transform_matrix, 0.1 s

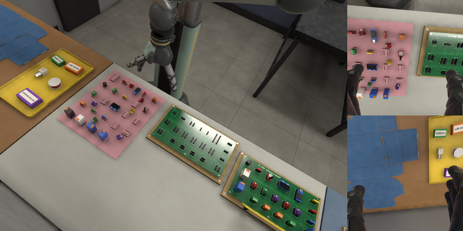R 537 -449 333, 0 0 -100, 0 100 0, 126, tips 0 -75 145, 23 74 147, 0 74 147, -23 74 147. L 373 207 184, 4 1 -100, -5 100 1, 126, tips 0 76 145, 23 -103 129, 0 -74 147, -23 -103 129. Base. Camera 795 484 728, -51 -21 -84, -56 82 13
right matrix: -1.000 0.000 -0.003 0.537 0.000 1.000 0.001 -0.449 0.003 0.001 -1.000 0.333; gripper: 0.126; thumb: 0.000 -0.075 0.145; index: 0.023 0.074 0.147; middle: 0.000 0.074 0.147; ring: -0.023 0.074 0.147
left matrix: -0.998 -0.045 0.042 0.373 -0.045 0.999 0.008 0.207 -0.042 0.006 -0.999 0.184; gripper: 0.126; thumb: 0.000 0.076 0.145; index: 0.023 -0.103 0.129; middle: 0.000 -0.074 0.147; ring: -0.023 -0.103 0.129
base: 0.000 0.000 0.000

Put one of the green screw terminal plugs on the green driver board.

right matrix: -1.000 0.000 -0.002 0.536 0.000 1.000 0.001 -0.449 0.002 0.001 -1.000 0.333
left matrix: -0.999 -0.047 0.021 0.371 -0.047 0.999 -0.006 0.147 -0.021 -0.007 -1.000 0.194
